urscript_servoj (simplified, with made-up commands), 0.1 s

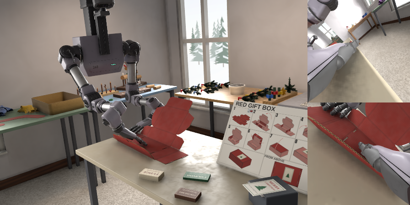R joints 33 -10 63 22 -96 -89, 544 -108 763, 2 -12 -99, -12 99 -12, 29, tips 55 104 74, 30 143 97, 5 153 102, -20 145 97, -44 123 85. L joints -12 -2 107 53 -94 -87, 297 91 714, 0 -30 -95, 1 95 -30, 32, tips 56 -104 74, 31 -145 95, 5 -157 97, -20 -148 94, -45 -123 84. Torso joints 442. Base. Camera 1923 -696 1366, -85 48 -23, 51 86 -9
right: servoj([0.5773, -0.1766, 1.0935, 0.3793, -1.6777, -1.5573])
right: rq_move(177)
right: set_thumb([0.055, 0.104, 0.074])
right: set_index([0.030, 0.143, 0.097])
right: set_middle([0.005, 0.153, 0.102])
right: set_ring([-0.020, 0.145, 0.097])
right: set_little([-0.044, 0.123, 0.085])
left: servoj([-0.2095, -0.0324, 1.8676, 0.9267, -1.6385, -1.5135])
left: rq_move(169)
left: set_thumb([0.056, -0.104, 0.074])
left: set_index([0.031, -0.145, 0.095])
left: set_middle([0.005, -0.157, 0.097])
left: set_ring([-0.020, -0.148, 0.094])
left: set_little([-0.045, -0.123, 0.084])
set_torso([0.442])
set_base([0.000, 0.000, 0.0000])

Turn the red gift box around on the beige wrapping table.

right: servoj([0.5731, -0.1903, 1.0864, 0.3303, -1.6724, -1.5532])
right: rq_move(216)
right: set_thumb([0.056, 0.104, 0.074])
right: set_index([0.030, 0.144, 0.096])
right: set_middle([0.005, 0.144, 0.111])
right: set_ring([-0.020, 0.145, 0.098])
left: servoj([-0.2139, -0.0514, 1.8699, 0.8745, -1.6419, -1.5122])
left: rq_move(178)
left: set_index([0.030, -0.144, 0.095])
left: set_middle([0.005, -0.154, 0.100])
left: set_ring([-0.020, -0.146, 0.095])
left: set_little([-0.044, -0.124, 0.084])
